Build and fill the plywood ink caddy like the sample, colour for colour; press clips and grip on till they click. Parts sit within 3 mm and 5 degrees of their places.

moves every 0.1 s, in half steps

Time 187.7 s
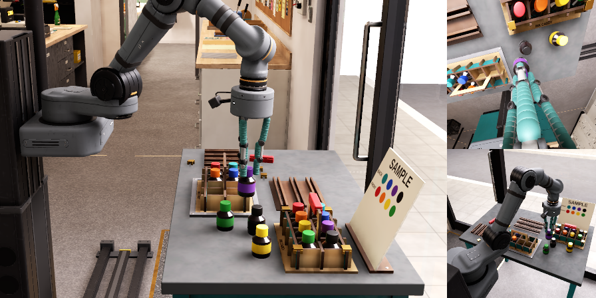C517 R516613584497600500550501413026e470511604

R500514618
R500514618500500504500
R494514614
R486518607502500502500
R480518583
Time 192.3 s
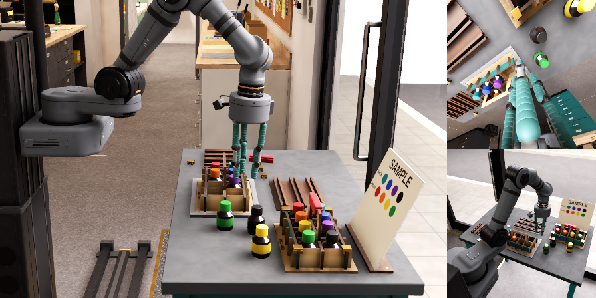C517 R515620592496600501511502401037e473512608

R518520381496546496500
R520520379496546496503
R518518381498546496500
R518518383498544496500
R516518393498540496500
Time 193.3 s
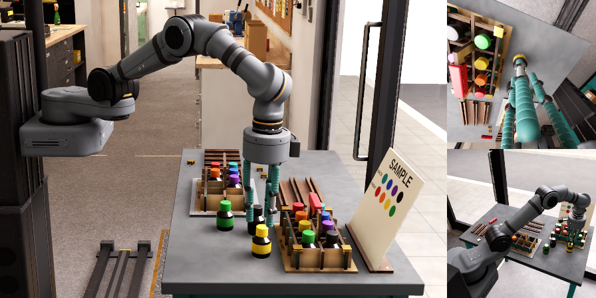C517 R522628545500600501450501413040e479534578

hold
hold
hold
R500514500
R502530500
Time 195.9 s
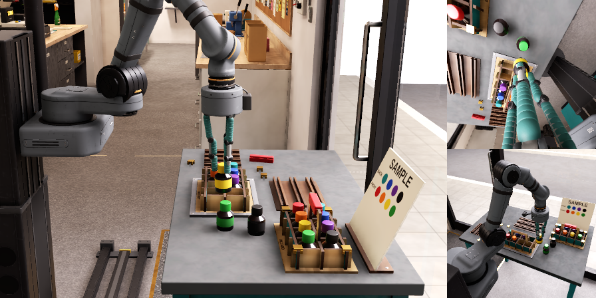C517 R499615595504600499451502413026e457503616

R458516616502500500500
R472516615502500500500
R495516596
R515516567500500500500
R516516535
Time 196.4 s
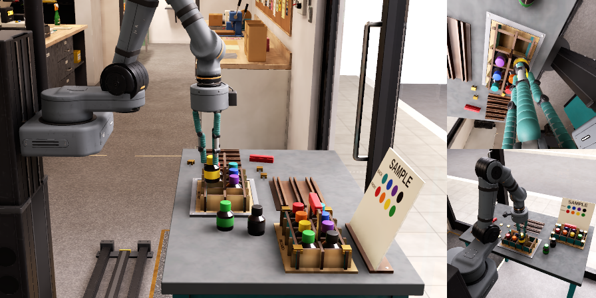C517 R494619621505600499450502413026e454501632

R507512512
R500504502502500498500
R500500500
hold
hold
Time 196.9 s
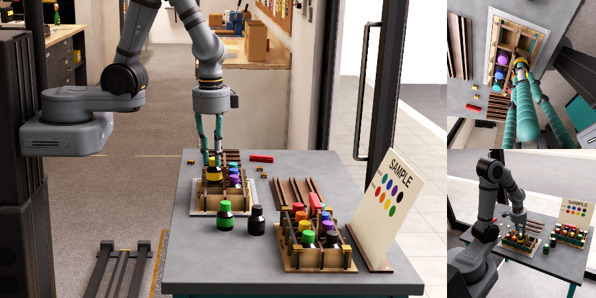C517 R496621623506600500450503413026e455502632

hold
hold
R496498500
R494500500
R498500500
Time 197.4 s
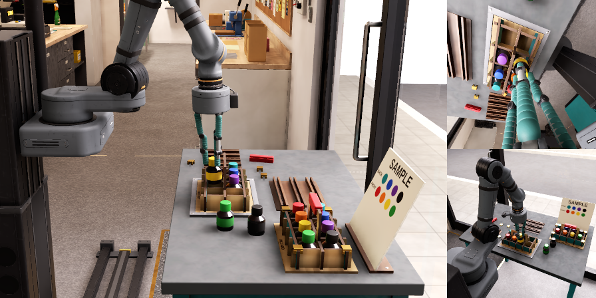C517 R495621623506600500451503413026e455502632

R504500498
R508502498
R506506498
R502508500
R500512500
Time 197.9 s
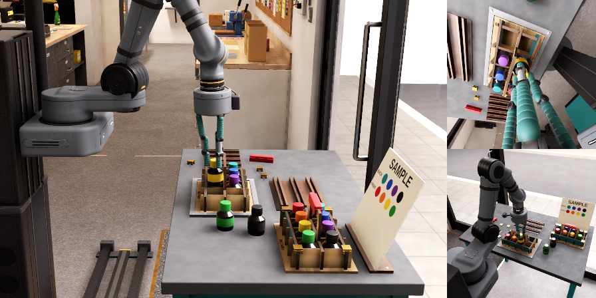C517 R496622623505600500450503413026e457502632

R500520500
R500526500
R500534500
R500536500
R500532500
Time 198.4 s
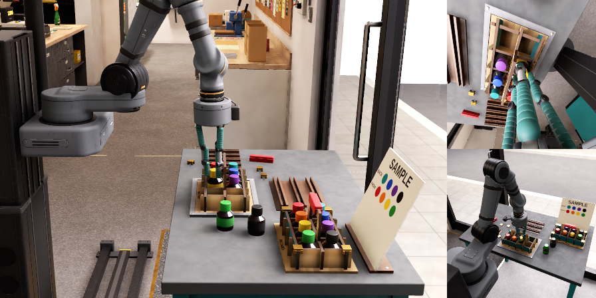C517 R496630623505600500450503413026e464505630

R500524500
R500512500
R500504500
hold
hold
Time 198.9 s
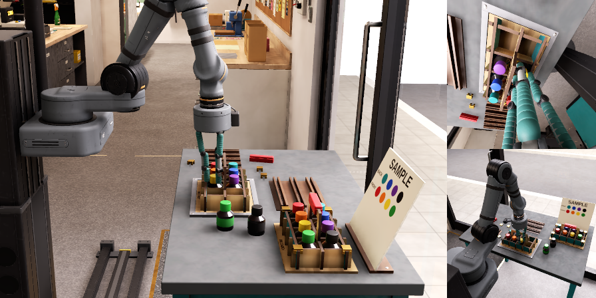C517 R496633623506600500450503413026e467507629

R500500500
hold
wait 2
R500500500500500500510
R500500500500500500507
hold
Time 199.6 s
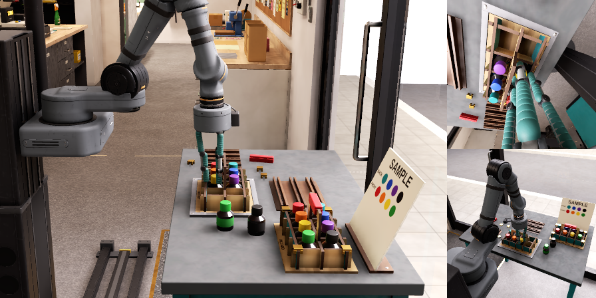C517 R496633623505600500450503413033e467507629

hold
hold
hold
R500474500
R502448500
R500426500
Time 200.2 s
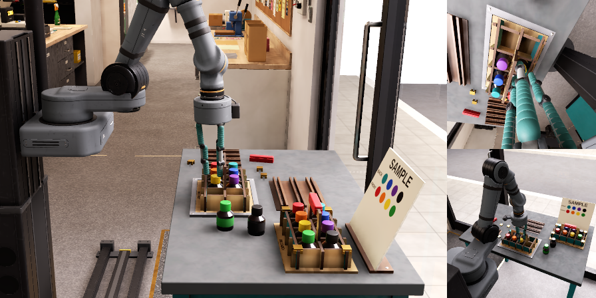C517 R496626623506600500451503413033e462504630

R502420494500498500500
R518436465500486502500
R536462432500472504504
R547492406500464504500
R551516397500460504505
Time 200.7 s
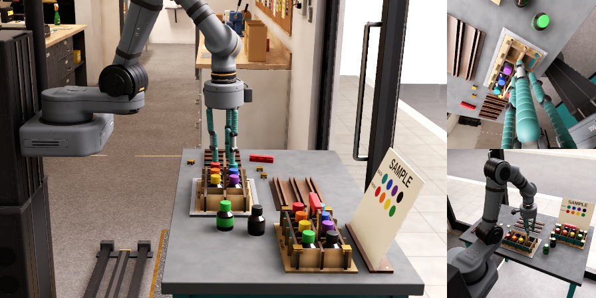C517 R504615608504600500470502405038e457502624

R551528397498460504500
R553534399498460502500
R553538399500460500500
R549538400500460500503
R541532414498466500500
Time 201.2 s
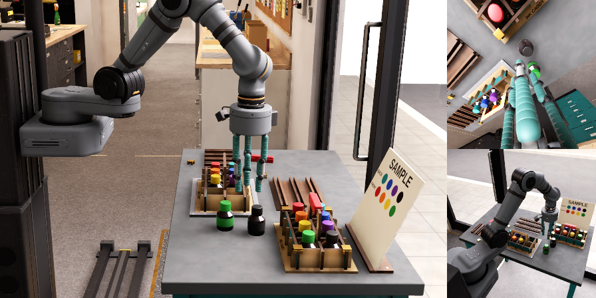C517 R517624581500600501506501400041e474514603

R533526436498474500500
R522516459498484500500
R513508479498492498500
R505502490498496498500
R502500498
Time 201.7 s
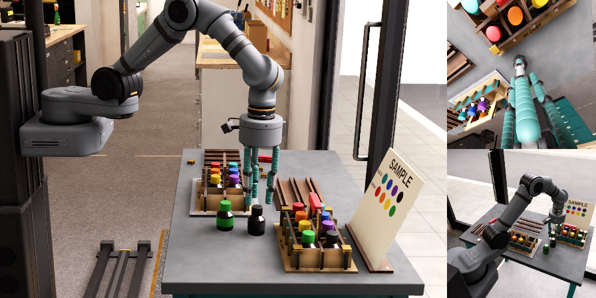C517 R522627573500600500518500402041e478521595

hold
hold
hold
hold
R500514500
R500530502
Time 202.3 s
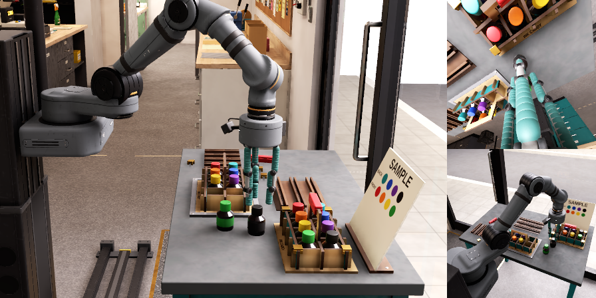C517 R522628573500600500518500402041e479521596

R500536502
R500530502500500500481
R500518500
hold
hold
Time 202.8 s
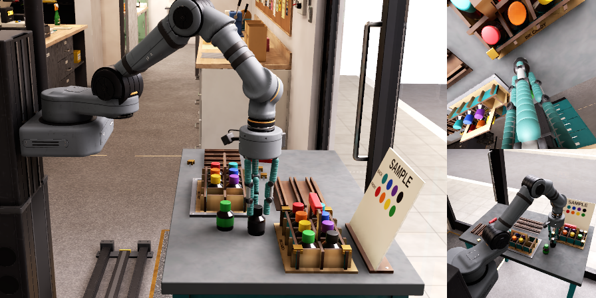C517 R522635574500600500518500402027e481524595

R500500500
hold
R500500500500500500495
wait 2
R500476502
R497452510
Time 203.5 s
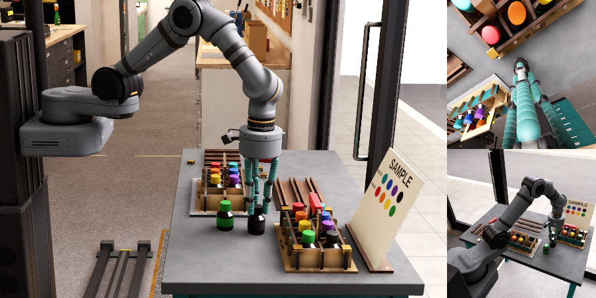C517 R522633574500600500518500402026e480523595

R488438537
R476440569
R471448593
R469462603
R469480605
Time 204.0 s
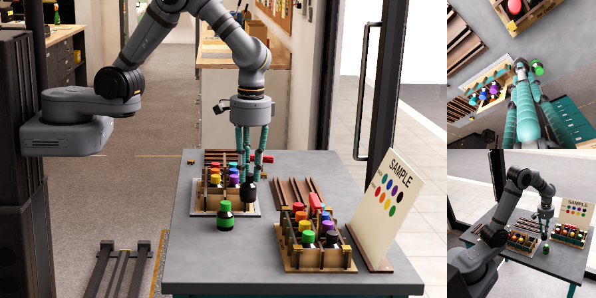C517 R516619592501600499518499402026e471511609

R471496599
R476506577
R483512553
R491512528
R497510510
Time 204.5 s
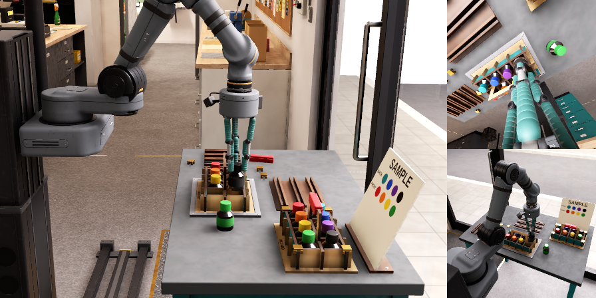C517 R511620610500600500518500402026e468507620

hold
hold
hold
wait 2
R496502498
R494504498502500500500
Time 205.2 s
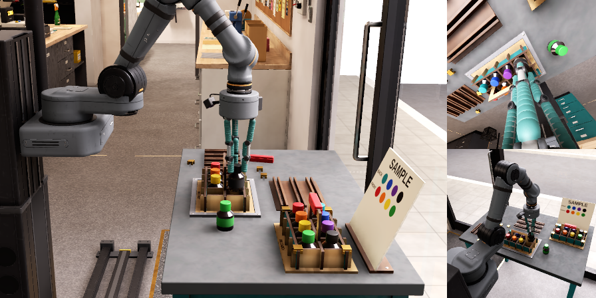C517 R510621610500600500518500402026e468507620

R494506500
R498510500
R500520500
R500528502
R500534502
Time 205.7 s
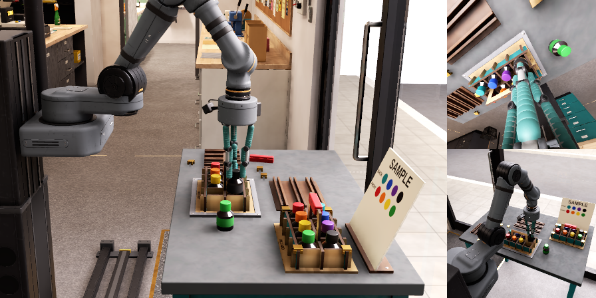C517 R510626610500600501518501402026e471509619

R500536500
R500532500
R500526500
R498514500
R498504500
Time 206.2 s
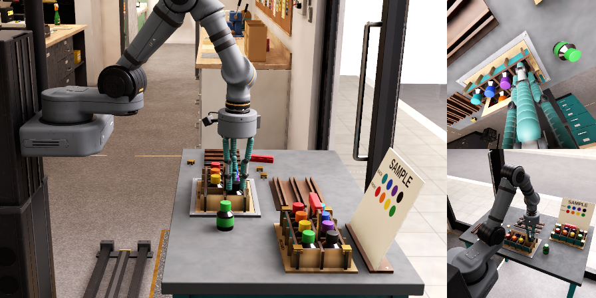C517 R510633610500600501518501402026e475512618

hold
hold
R500500500500500500510
R500500500500500500507
hold
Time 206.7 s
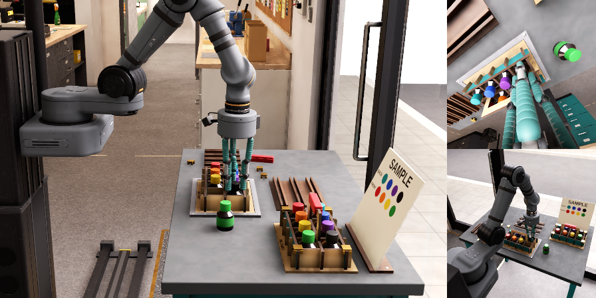C517 R510633610500600501518501402033e475512618

hold
hold
hold
R500472498
R498442492500502500503
R492430462500512500500
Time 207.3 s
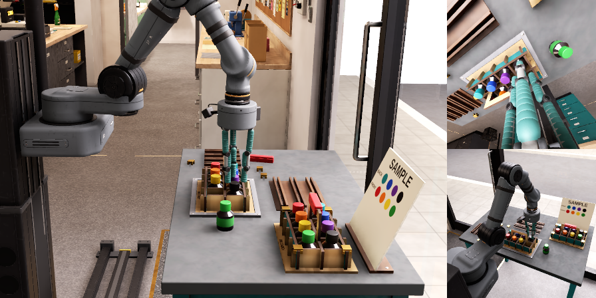C517 R509626608500600501516501401036e471510618

R484442429500524500505
R477482401500532500500
R476520391500536502500
R479536403500532502500
R484532427498524500500
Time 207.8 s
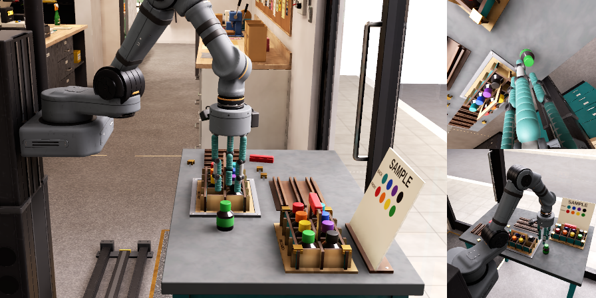C517 R504625586500600501491501400039e467510604

R488520455498516500500
R493510478498508500500
hold
hold
hold
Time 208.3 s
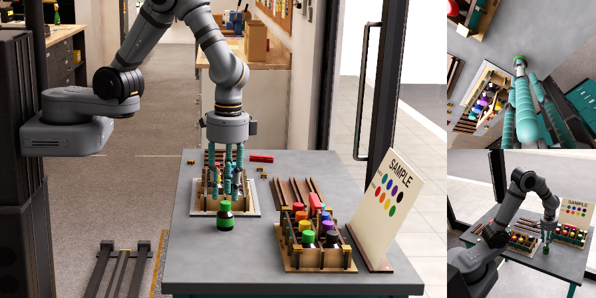C517 R503628579500600500483500401039e468511600

R500500500
hold
hold
R500516502
R500530502
R500534500
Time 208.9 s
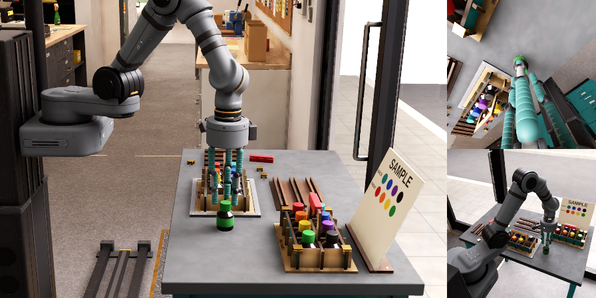C517 R503632579500600500483500401039e469513599

R500530500500500500482
R500518500
hold
R500500500
hold
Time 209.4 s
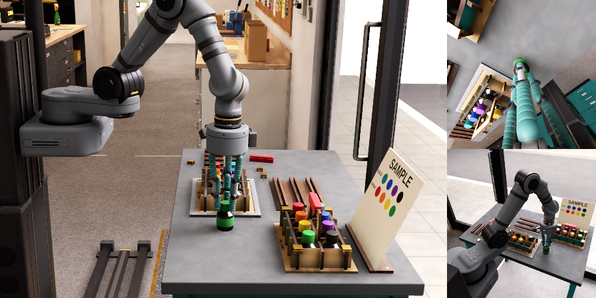C517 R503635579500600500483500401026e472515598

hold
hold
hold
R500472504
R497444514
R490428546
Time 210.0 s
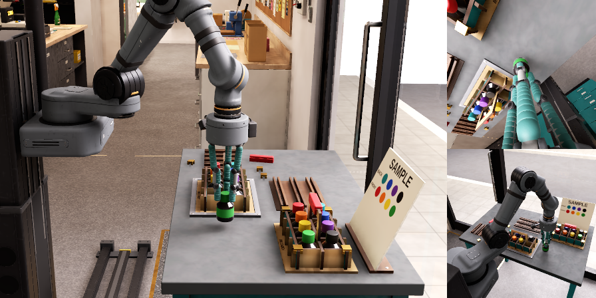C517 R502627581500600500483500401026e468512600

R484430577
R479450603
R478476611
R481498593
R484510569
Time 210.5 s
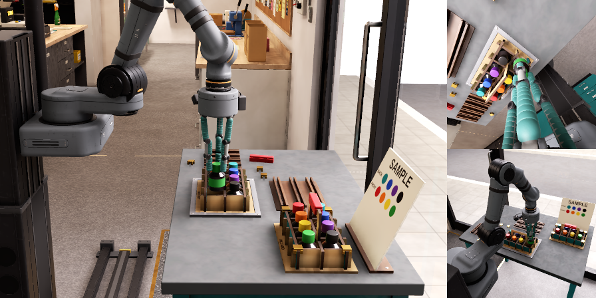C517 R497619607500600499483500401026e458503619

R492512538
R497510514
R500506502
R500502500
hold
hold
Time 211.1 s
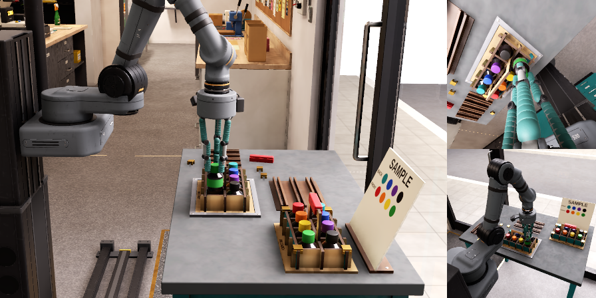C517 R496621610500600500483500401026e459503622

hold
R502502500
R502504500
R502508500
R500512500
R500520500
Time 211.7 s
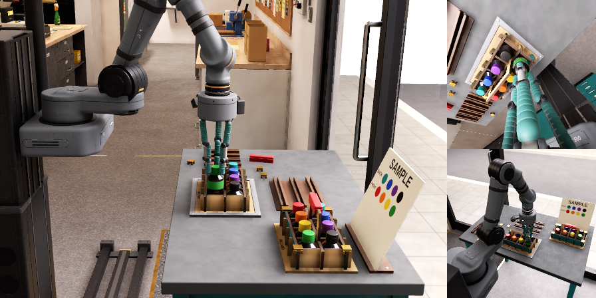C517 R497623610500600500483500401026e461504621

R500526500
R498534500
R498536500
R500534500
R500526500500500498500
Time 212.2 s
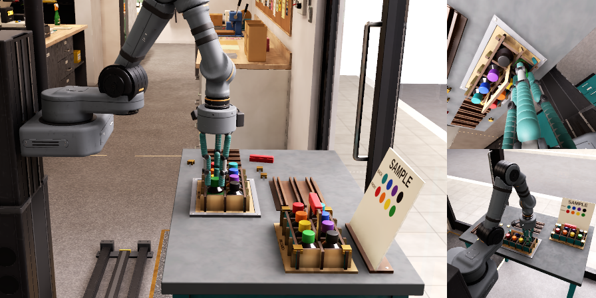C517 R497632610500600500483500401026e468507619

R500514500
hold
hold
R500500500500500500510
R500500500500500500507
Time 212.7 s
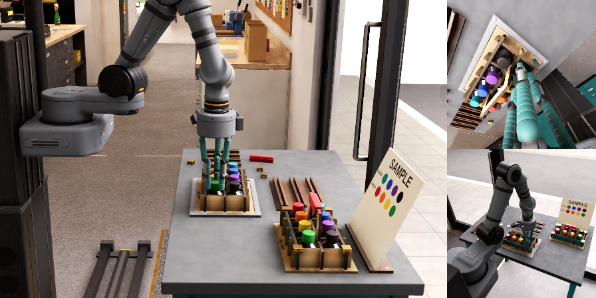C517 R497634610501600500483500401027e469508619

hold
hold
hold
hold
R500474500
R498448506500504500500
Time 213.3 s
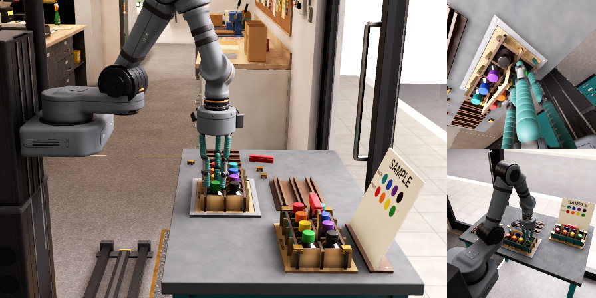C517 R497630610501600500483500402033e467507619

R484434529500520500500
R471436557500538502503
R478448581500554502500
R491464596500564502500
R505476602500566502500
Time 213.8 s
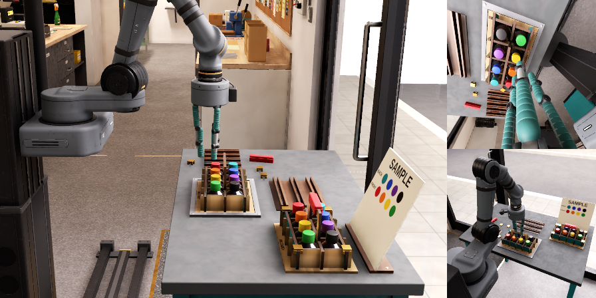C517 R493617626501600500448501415033e452501634

R515486605500564502504
R519502605500564502500
R519518603500566500500
R519540599500564500500
R517558591500558500500
